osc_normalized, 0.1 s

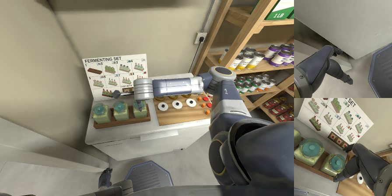R 454 -62 1019, 0 0 -100, 100 -9 0, 96, tips 15 -12 123, 23 105 124, 6 106 125, -10 40 66, -21 39 60. L 171 236 521, 0 0 -100, -100 1 0, 96, tips 15 12 123, 21 -106 124, 4 -106 125, -13 -107 122, -28 -104 102. Base. Head -14 52. Camera 106 -19 1483, 60 -15 -79, -25 -97 0

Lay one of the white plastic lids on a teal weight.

[0.003, -0.026, 0.014, 0.000, 0.000, 0.000, -0.74, 0.000, 0.054, 0.003, 0.000, -0.051, 0.003, 0.000, -0.042, 0.000, 0.000, 0.000, 0.000, 0.000, 0.000, 0.000, 0.000, 0.000, 0.000, 0.000, 0.000, 0.000, -1.00, 0.000, 0.000, 0.000, 0.000, 0.000, 0.000, 0.000, 0.000, 0.000, 0.000, 0.000, 0.000, 0.000, 0.000, 0.000, 0.000, 0.000, 0.000, 0.000, 0.000]
